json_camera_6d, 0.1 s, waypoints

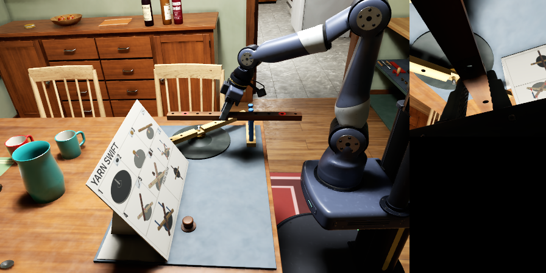R 66 -79 1115, -35 77 54, -11 53 -84, 30. Base. Camera 721, -6 -84 -54
{"arm": {"position": [0.066, -0.079, 1.115], "rotation": [0.928, 0.356, 0.105, -0.111, 0.535, -0.838], "gripper": 0.030}, "base": [0.000, 0.000, 0.000]}

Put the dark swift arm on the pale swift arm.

{"arm": {"position": [0.021, -0.106, 1.174], "rotation": [0.827, 0.537, -0.167, -0.470, 0.497, -0.729], "gripper": 0.000}, "base": [0.000, 0.000, 0.000]}
